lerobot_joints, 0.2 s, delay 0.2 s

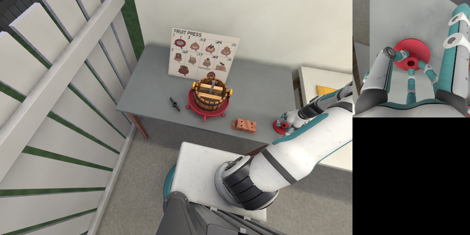R joints 41 48 99 0 34 -99, 473 -355 28, 0 0 -100, 53 85 0, 29, tips 0 -22 146, 106 -35 135, 13 18 147, -13 19 147, -107 -35 134. Torso joints 679. Base. Camera 1 199 843, 41 10 -91, 24 -97 0
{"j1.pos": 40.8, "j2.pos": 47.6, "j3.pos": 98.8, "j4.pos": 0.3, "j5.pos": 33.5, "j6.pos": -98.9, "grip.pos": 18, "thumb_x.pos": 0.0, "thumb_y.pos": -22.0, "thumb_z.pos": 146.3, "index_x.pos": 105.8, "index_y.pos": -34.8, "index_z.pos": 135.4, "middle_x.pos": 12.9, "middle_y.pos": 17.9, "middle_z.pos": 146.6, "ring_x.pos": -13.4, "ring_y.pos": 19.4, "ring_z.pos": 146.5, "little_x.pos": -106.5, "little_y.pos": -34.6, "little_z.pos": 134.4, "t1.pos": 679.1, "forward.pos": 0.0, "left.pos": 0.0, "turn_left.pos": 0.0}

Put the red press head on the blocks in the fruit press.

{"j1.pos": 40.8, "j2.pos": 43.8, "j3.pos": 100.1, "j4.pos": 0.3, "j5.pos": 36.0, "j6.pos": -98.9, "grip.pos": 9, "thumb_x.pos": 0.0, "thumb_y.pos": -7.1, "thumb_z.pos": 138.4, "index_x.pos": 100.8, "index_y.pos": -32.8, "index_z.pos": 139.4, "middle_x.pos": 4.9, "middle_y.pos": 6.9, "middle_z.pos": 139.6, "ring_x.pos": -6.4, "ring_y.pos": 6.4, "ring_z.pos": 139.6, "little_x.pos": -97.0, "little_y.pos": -31.4, "little_z.pos": 141.5, "t1.pos": 679.3, "forward.pos": 0.1, "left.pos": -0.1, "turn_left.pos": 0.0}
